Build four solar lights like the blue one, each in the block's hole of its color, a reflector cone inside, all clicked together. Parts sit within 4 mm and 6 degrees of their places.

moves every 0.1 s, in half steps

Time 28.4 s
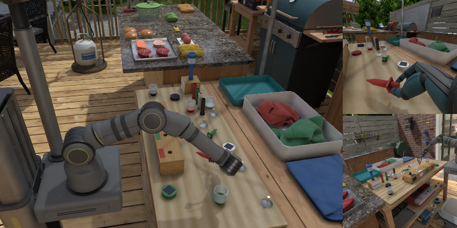C533 R544697468453575548571500570005t512526604i514550606m505537557e482624436

R492368499483520487500e429386525
R486366501479524484500
R484366499478524482500
R477366498477526484500t503513496m500501498
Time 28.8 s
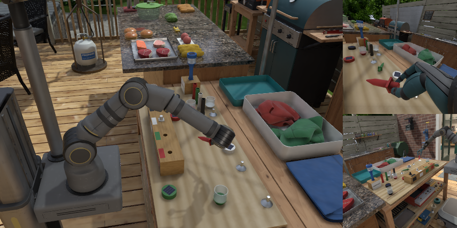C533 R542674468467584544580500560005t512526604i514550606m505537554e468603440

R473368497477526484500
R465370498475526486500
R458374495475524486500
R446378496473524487500
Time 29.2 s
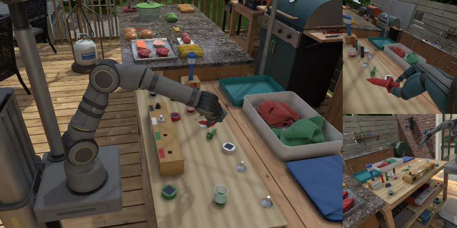C533 R537651467481592534589501547005t513526604i514551606m505538553e448590439

R436384494473526489500
R419398491474526491500
R408416487472526491500
R393452483472526491500
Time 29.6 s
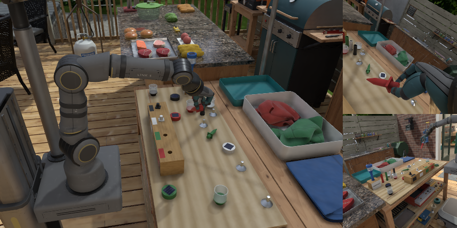C533 R525634466491597523594501534005t513526604i514551606m505538553e427584427

R387490484470526493500
R394538485470526493500
R408574489469526496500
R429604491469526498500
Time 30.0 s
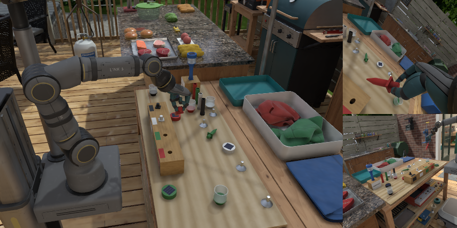C533 R504636462500600505599500516005t513526604i514551606m505538553e410586416

R450616493469528500500
R467624496471528499500
R479624498472526501500
R490610500476522500500
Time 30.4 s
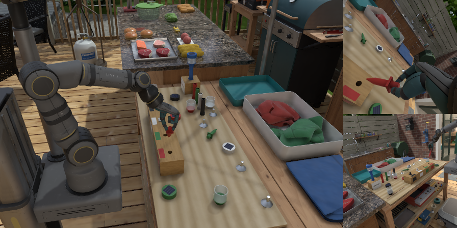C533 R497655461500599488600500501005t513526604i514551606m505538553e410585422

R496586501480518502500
R500552500
hold
hold
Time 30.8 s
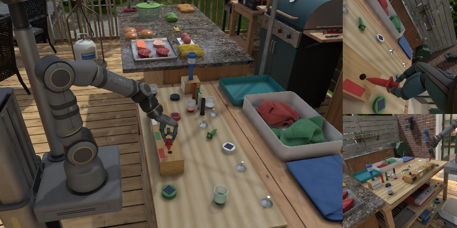C533 R496669461498597477600500492005t513526604i514551606m505538553e417584428

Rt503512497
hold
hold
hold
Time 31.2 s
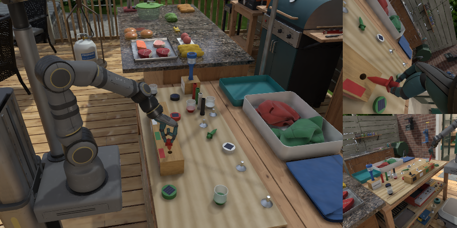C533 R496669461498597477600500492005t514526605i514551606m505538553e417584428

R502500500
hold
hold
R505518505500500502500
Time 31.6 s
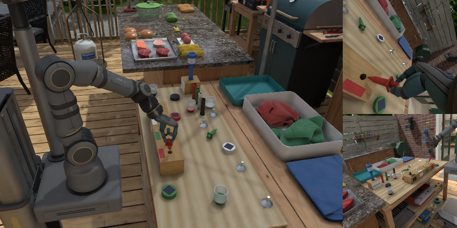C533 R496669461498597477600500492005t514526605i514551606m505538553e417584428

R506536509
R505540513
R503530516
R504514524
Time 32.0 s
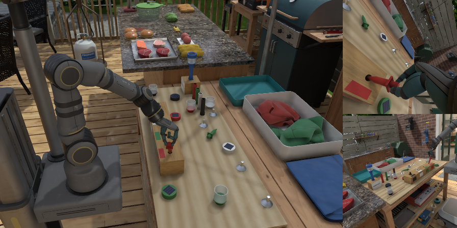C533 R497675463497597477600501492005t514526605i514551606m505538553e422584431

R506504533
R506502542
R504508544
R505526538
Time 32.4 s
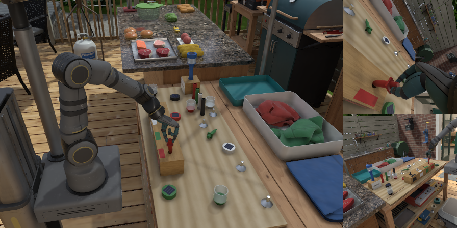C533 R497676470497597477600501492005t514526605i514551606m505538553e427584434

R505544528
R503562514
R501568506
R500554500
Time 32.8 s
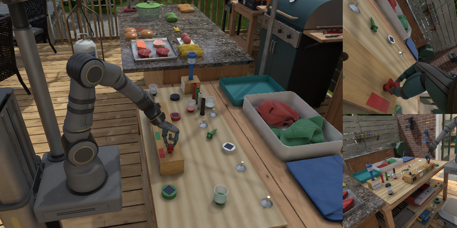C533 R498685474497597477600501491005t514526605i514551606m505538553e436586439

R502534500
R502514500
Rt500512496
R502502498
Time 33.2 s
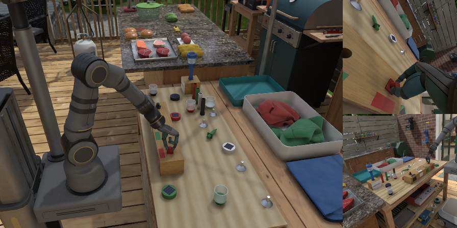C533 R498690474497597477600501492005t514526605i514550606m505538553e438587441

hold
hold
R502498498t501509497i501491497
R502496498t500503499i500497499
R502494498t500499500i500501500
